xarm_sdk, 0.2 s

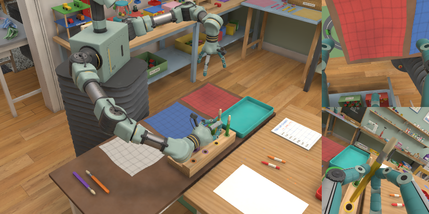R 681 -192 179, 39 92 0, 92 -39 -2, 6, tips 0 -19 147, 4 5 145, -7 5 144. L 518 231 204, 0 0 -100, 0 -100 0, 142, tips 0 82 147, 71 -41 147, -71 -41 147. Base. Camera 869 -1228 1009, -32 74 -59, 92 39 -1
right.set_servo_cartesian([680.9, -191.9, 178.8, -90.5, -88.6, -22.5])
right.set_gripper_position(39)
right.move_thumb(0.0, -18.5, 146.6)
right.move_index(3.9, 5.2, 144.9)
right.move_middle(-7.0, 5.0, 143.8)
left.set_servo_cartesian([517.7, 231.2, 203.8, -180.0, 0.0, 0.0])
left.set_gripper_position(850)
left.move_thumb(0.0, 82.0, 146.6)
left.move_index(71.1, -41.0, 146.5)
left.move_middle(-71.1, -41.0, 146.5)
base.move(0.0, 0.0, 0.0)

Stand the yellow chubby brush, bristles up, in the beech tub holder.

right.set_servo_cartesian([683.0, -185.8, 166.9, -88.6, -88.9, -24.2])
right.set_gripper_position(0)
right.move_thumb(0.0, -0.4, 137.5)
right.move_index(-13.1, -7.8, 131.3)
right.move_middle(7.8, -4.7, 133.2)
left.set_servo_cartesian([517.7, 231.1, 204.0, -179.9, 0.0, 0.0])
base.move(0.1, 0.1, 0.0)
